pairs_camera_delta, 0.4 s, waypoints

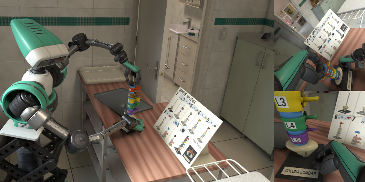R -24 230 1749, -32 50 81, 88 -16 45, 3, tips 23 32 123, 17 57 122, 6 44 73, -10 41 65, -21 39 58. L -30 -49 1674, -7 90 42, -99 -10 5, 21, tips 17 -29 124, 24 -64 125, 5 -67 125, -10 -43 56, -22 -41 51. Base. Camera 958, 7 -91 -41

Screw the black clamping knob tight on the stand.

R: position x=-2 y=+17 z=+5 rotation rx=-1.6 ry=-0.5 rz=+0.2 grip=+9 thumb thumb_x=-8 thumb_y=-5 thumb_z=+1 index index_x=-2 index_y=+9 index_z=+3 middle middle_x=+0 middle_y=+0 middle_z=-1 ring ring_x=+0 ring_y=+0 ring_z=-1 little little_x=+0 little_y=+0 little_z=+0 | L: position x=+2 y=+1 z=+1 rotation rx=-0.2 ry=-2.1 rz=-0.6 grip=-14 thumb thumb_x=-7 thumb_y=-28 thumb_z=-12 index index_x=-2 index_y=+11 index_z=-4 middle middle_x=+0 middle_y=+14 middle_z=-6 ring ring_x=-1 ring_y=+0 ring_z=+0 little little_x=+0 little_y=+0 little_z=+0 | base forward=+0 left=+0 turn_left=+0.0
